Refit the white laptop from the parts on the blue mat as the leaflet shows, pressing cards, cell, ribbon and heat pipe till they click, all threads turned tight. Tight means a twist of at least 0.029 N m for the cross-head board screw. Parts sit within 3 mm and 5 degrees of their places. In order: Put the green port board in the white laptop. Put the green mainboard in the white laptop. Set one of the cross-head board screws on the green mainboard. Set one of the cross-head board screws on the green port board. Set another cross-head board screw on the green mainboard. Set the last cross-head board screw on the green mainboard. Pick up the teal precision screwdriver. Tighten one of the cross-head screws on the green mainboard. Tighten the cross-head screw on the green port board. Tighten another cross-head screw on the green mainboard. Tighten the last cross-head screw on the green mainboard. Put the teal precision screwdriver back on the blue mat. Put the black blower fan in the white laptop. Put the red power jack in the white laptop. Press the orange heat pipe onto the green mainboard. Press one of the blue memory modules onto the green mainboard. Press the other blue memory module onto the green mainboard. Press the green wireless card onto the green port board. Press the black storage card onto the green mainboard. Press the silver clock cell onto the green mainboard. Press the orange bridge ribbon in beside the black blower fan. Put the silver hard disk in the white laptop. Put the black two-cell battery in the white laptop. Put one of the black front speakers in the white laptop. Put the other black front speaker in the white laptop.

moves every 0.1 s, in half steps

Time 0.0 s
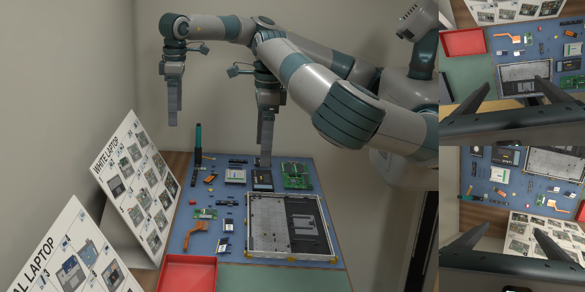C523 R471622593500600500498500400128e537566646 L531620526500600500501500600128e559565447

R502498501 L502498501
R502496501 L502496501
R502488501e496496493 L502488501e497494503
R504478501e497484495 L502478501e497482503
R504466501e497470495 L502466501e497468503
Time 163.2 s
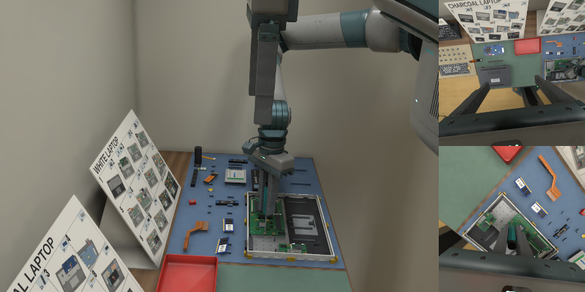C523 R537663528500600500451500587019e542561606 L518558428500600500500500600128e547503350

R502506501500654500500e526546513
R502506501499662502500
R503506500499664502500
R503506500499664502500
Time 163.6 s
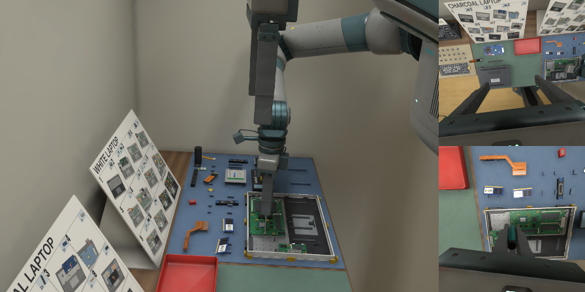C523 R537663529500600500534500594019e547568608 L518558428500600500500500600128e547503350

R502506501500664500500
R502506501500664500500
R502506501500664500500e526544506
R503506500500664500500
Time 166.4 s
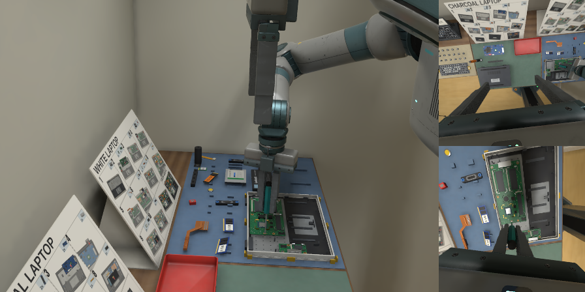C523 R537662529500600500597500475019e554580610 L517558428500600500500500600128e547503350

R500498500500340500500e469454493
R502498501500340500500
R503498500500340500500
R503496500500340500500
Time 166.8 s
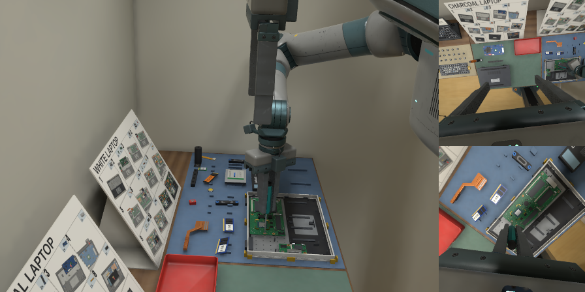C523 R537662529500600500580500560019e550573609 L517558428500600500500500600128e547503350

R501496498500340500500
R501498498500340500500e470452489
R501498498500340500500
R502498501500340500500
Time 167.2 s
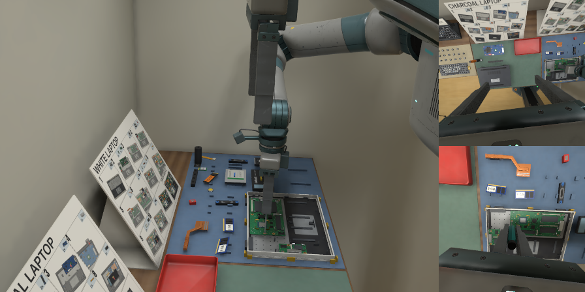C523 R537662529500600500515500599019e546566608 L517558428500600500500500600128e547503350

R503498500500340500500
R503502500498354499500
R503508500500376500500
R502510501
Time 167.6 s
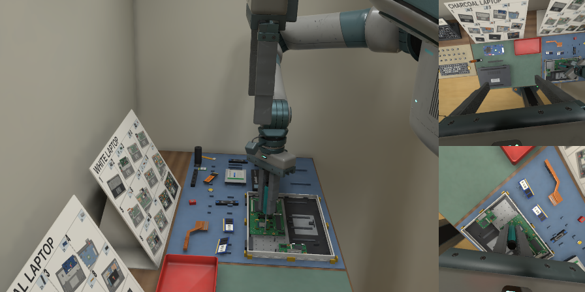C523 R537663529500600500430500571019e542559605 L517558428500600500500500600128e547503350

R502508501500482500500
R502506501500530500500
R502506501500558500500
R502506501500584500500
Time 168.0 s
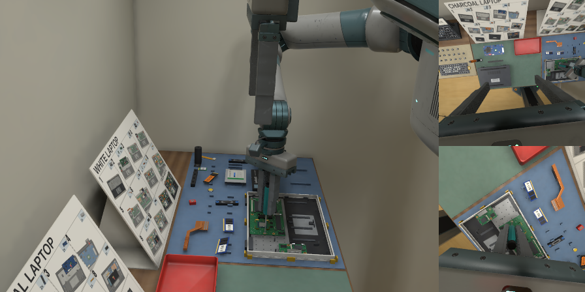C523 R537663529500600500427500568019e542560605 L518558428500600500500500600128e547503350

R502506501500614500500
R502506501500642500500
R502506501500656500500e527546514
R503506500500662500500
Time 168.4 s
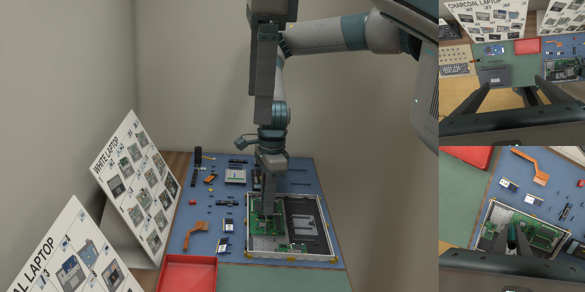C523 R537663529501600500490500600019e545566607 L517558428500600500500500600128e547503350

R503506500500664500500
R503506500502666501500
R503506500499666502500
R503506500499666502500
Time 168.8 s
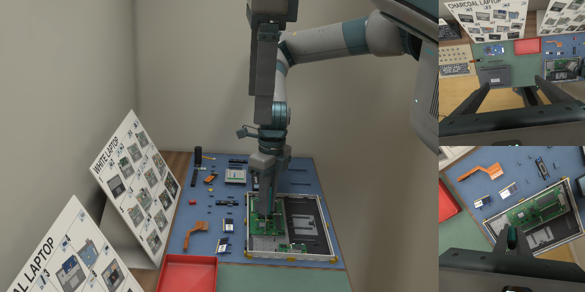C523 R537663529500600500572500570019e550573609 L518558428500600500500500600128e547503350

R502506501499664502500e529546505
R503506500500664500500
R503506500500664500500
R503506500500666500500
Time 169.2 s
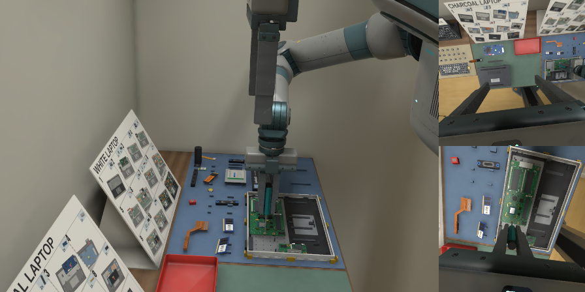C523 R537663529500600500600500499019e554580610 L518558428500600500500500600128e547503350

R503506500499666502500e530546501
R503506500499666502500
R503506500499666502500
R502506501497664500500
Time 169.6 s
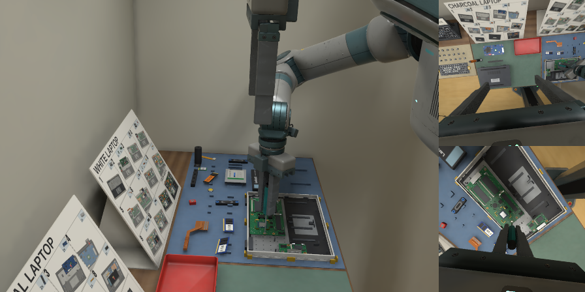C523 R537663529500600501561501421019e558587610 L518558428500600500500500600128e547503350

R502506501497664500500e534546496
R503506500497664500500
R503506500500666500500
R503506500500640500500
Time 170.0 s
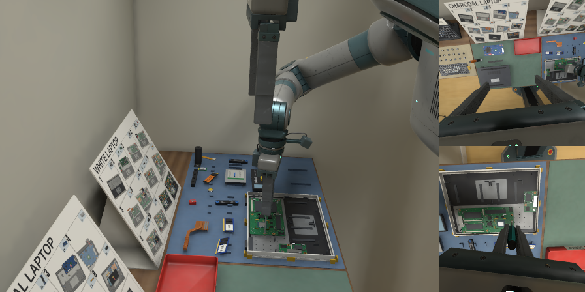C523 R537663529500600500477500403019e563594609 L518558428500600500500500600128e547503350

R503506500500592500500
hold
hold
hold
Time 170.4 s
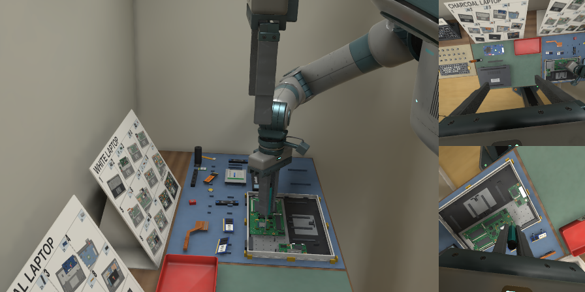C523 R537663528500600501433501426019e565598608 L518558428500600500500500600128e547503350

hold
R503498500499526502500e503502503
R503492500499540502500
R502490501499500502500
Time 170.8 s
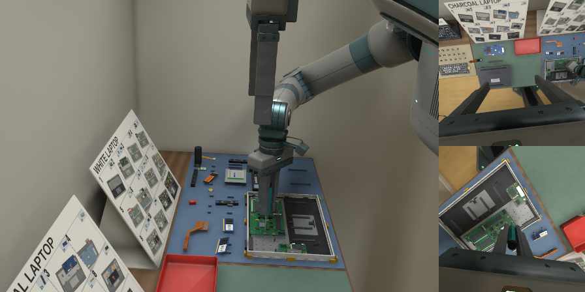C523 R537663528500600500426500433019e566598608 L517558428500600500500500600128e547503350

R502492501500438500500
R502494501500386500500
R504498501500362500500
R503498500500354500500e471454507
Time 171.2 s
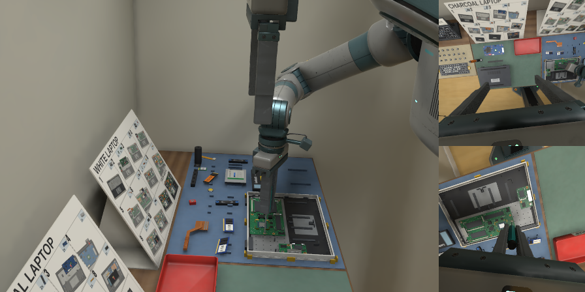C523 R537662529500600500463500407019e564594609 L518558428500600500500500600128e547503350

R503498500500352500500
R502498501500352500500
R502498501501352498500
R502498501500352500500
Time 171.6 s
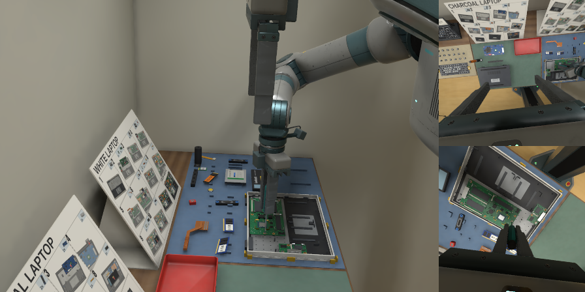C523 R537662529500600500543500410019e559587610 L517558428500600500500500600128e547503350

R501498498500350500500e470458499
R503498500500350500500
R502498501500350500500
R502498501500350500500
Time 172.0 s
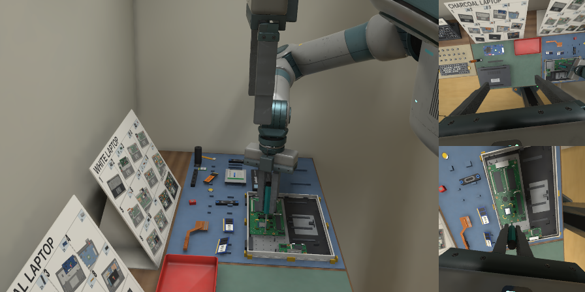C523 R537662529500600500596500471019e555581610 L517558428500600500500500600128e547503350

R502498501500350500500
R501498498500350500500e472460493
R501498498500354500500
R501504498500372500500
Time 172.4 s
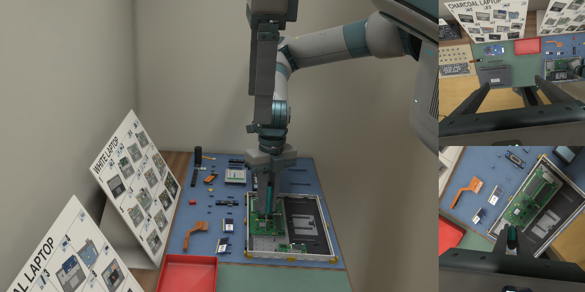C523 R537662529500600500586500551019e551575610 L517558428500600500500500600128e547503350

R503510500500402500500
R503510500500456500500
R502506501500510500500
R503506500500548500500
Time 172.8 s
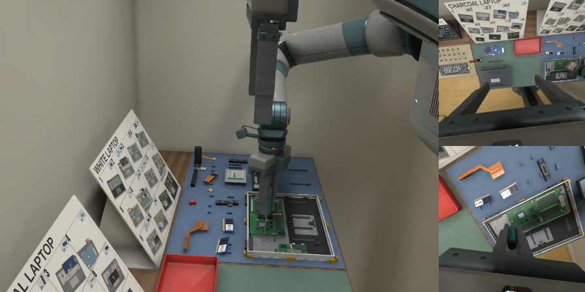C523 R537663529500600500563500578019e550573609 L518558428500600500500500600128e547503350

R502506501500570500500
R503506500500596500500e513524503
R503506500500620500500
R503506500500640500500
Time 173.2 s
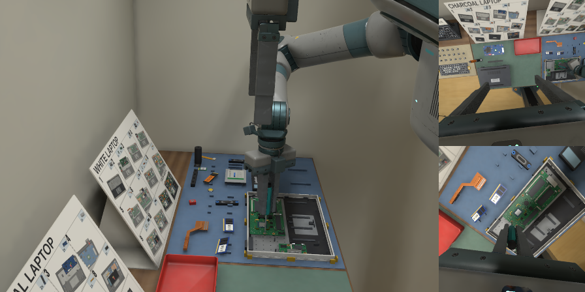C523 R537663529500600500591500541019e552576610 L518558428500600500500500600128e547503350

R503506500500648500500
R503506500499652502500
R503506500499652502500
R503506500500652500500e526542500
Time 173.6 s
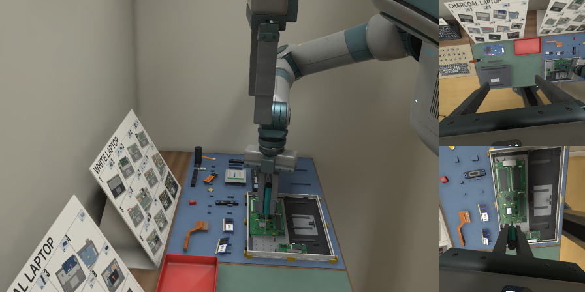C523 R537663529500600500593500462019e556583610 L518558428500600500500500600128e547503350

R502506501500652500500
R502506501500654500500
R503504500500654500500
R503504500499654502500
